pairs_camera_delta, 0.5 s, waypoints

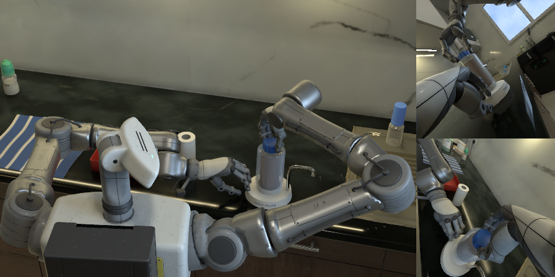R 180 12 1841, 1 81 58, -42 -52 74, 40, tips 14 23 134, 25 79 136, 6 79 135, -11 72 131. L 99 148 1928, 66 58 48, -75 56 34, 16, tips 16 -34 135, 25 -66 135, 6 -67 135, -11 -67 131. Base. Camera 1271, 0 -81 -58

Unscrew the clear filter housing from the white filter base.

R: position x=-1 y=+0 z=+0 rotation rx=-0.1 ry=-35.7 rz=-25.0 grip=-14 thumb thumb_x=+0 thumb_y=+2 thumb_z=-1 index index_x=+0 index_y=-1 index_z=+0 middle middle_x=+0 middle_y=-1 middle_z=+0 ring ring_x=+0 ring_y=+0 ring_z=+0 | L: position x=+1 y=+5 z=+5 rotation rx=-0.4 ry=-0.5 rz=+0.6 grip=-2 thumb thumb_x=+0 thumb_y=+0 thumb_z=-1 middle middle_x=+0 middle_y=+3 middle_z=+0 ring ring_x=+0 ring_y=+0 ring_z=+0 | base forward=+0 left=+0 turn_left=+0.0
